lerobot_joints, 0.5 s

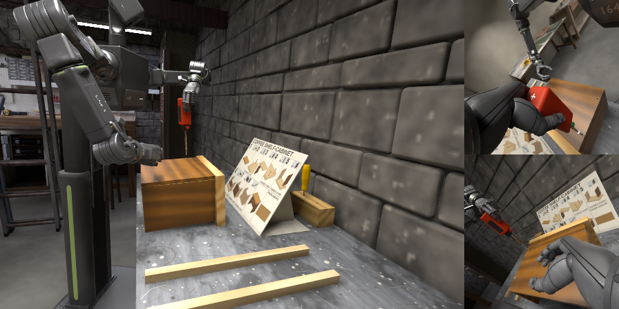R joints -52 108 -12 105 21 62 111, 283 -280 248, -47 85 -22, 88 45 -13, 30, tips 12 18 104, 18 61 105, 3 61 106, -10 62 102, -23 63 92. L joints 95 39 -88 127 99 -54 -4, 349 -12 381, -2 -2 -100, 3 100 -2, 30, tips 36 -19 102, 15 -66 105, 4 -57 103, -9 -36 47, -18 -35 42. Torso joints 842. Base. Camera 605 -1073 406, -6 98 -19, 100 7 5
{"right_j1.pos": -51.7, "right_j2.pos": 108.2, "right_j3.pos": -11.7, "right_j4.pos": 105.3, "right_j5.pos": 21.1, "right_j6.pos": 61.9, "right_j7.pos": 110.7, "right_grip.pos": 37, "right_thumb_x.pos": 12.4, "right_thumb_y.pos": 18.3, "right_thumb_z.pos": 104.5, "right_index_x.pos": 17.8, "right_index_y.pos": 60.5, "right_index_z.pos": 105.3, "right_middle_x.pos": 3.2, "right_middle_y.pos": 60.6, "right_middle_z.pos": 105.6, "right_ring_x.pos": -10.5, "right_ring_y.pos": 61.6, "right_ring_z.pos": 102.1, "right_little_x.pos": -23.0, "right_little_y.pos": 63.2, "right_little_z.pos": 91.7, "left_j1.pos": 94.5, "left_j2.pos": 38.7, "left_j3.pos": -87.8, "left_j4.pos": 126.9, "left_j5.pos": 99.1, "left_j6.pos": -53.9, "left_j7.pos": -3.9, "left_grip.pos": 37, "left_thumb_x.pos": 35.9, "left_thumb_y.pos": -19.2, "left_thumb_z.pos": 101.9, "left_index_x.pos": 15.3, "left_index_y.pos": -65.9, "left_index_z.pos": 104.7, "left_middle_x.pos": 3.7, "left_middle_y.pos": -57.0, "left_middle_z.pos": 103.3, "left_ring_x.pos": -8.9, "left_ring_y.pos": -36.0, "left_ring_z.pos": 46.9, "left_little_x.pos": -18.2, "left_little_y.pos": -34.7, "left_little_z.pos": 42.5, "t1.pos": 841.8, "forward.pos": 0.0, "left.pos": 0.0, "turn_left.pos": 0.0}

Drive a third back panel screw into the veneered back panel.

{"right_j1.pos": -51.7, "right_j2.pos": 108.2, "right_j3.pos": -11.7, "right_j4.pos": 105.3, "right_j5.pos": 21.1, "right_j6.pos": 61.9, "right_j7.pos": 110.7, "right_grip.pos": 37, "right_thumb_x.pos": 12.5, "right_thumb_y.pos": 18.2, "right_thumb_z.pos": 104.5, "right_index_x.pos": 17.4, "right_index_y.pos": 61.2, "right_index_z.pos": 105.6, "right_middle_x.pos": 3.4, "right_middle_y.pos": 61.3, "right_middle_z.pos": 105.7, "right_ring_x.pos": -10.5, "right_ring_y.pos": 61.5, "right_ring_z.pos": 102.2, "right_little_x.pos": -23.0, "right_little_y.pos": 63.2, "right_little_z.pos": 91.7, "left_j1.pos": 94.0, "left_j2.pos": 38.9, "left_j3.pos": -88.1, "left_j4.pos": 126.9, "left_j5.pos": 98.5, "left_j6.pos": -53.6, "left_j7.pos": -4.1, "left_grip.pos": 18, "left_thumb_x.pos": 29.1, "left_thumb_y.pos": -47.2, "left_thumb_z.pos": 92.1, "left_index_x.pos": 16.1, "left_index_y.pos": -51.2, "left_index_z.pos": 102.8, "left_middle_x.pos": 4.0, "left_middle_y.pos": -47.4, "left_middle_z.pos": 98.9, "left_ring_x.pos": -9.0, "left_ring_y.pos": -36.2, "left_ring_z.pos": 46.7, "left_little_x.pos": -17.8, "left_little_y.pos": -34.7, "left_little_z.pos": 42.6, "t1.pos": 841.9, "forward.pos": 0.0, "left.pos": 0.0, "turn_left.pos": 0.0}
